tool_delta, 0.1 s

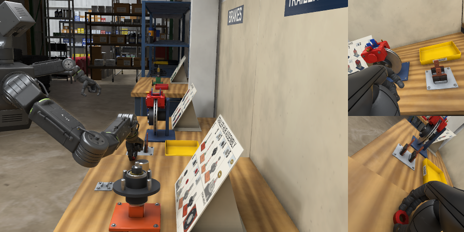R -167 516 1564, 0 100 0, 23 0 97, 20, tips 13 23 104, 20 55 105, 6 56 105, -8 34 50, -17 33 46. L -426 327 1999, 17 94 -30, -89 1 -46, 37, tips 12 -5 95, 13 -73 96, 5 -36 62, -9 -34 55, -18 -33 49. Base. Camera 1368, 1 21 98, 100 -2 0

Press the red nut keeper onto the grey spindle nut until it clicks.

R500500497500500500486t502518495i499491497m500492497r500500499l500500499 L500500500500500500501t500500500m500500499l500500500 B500500500
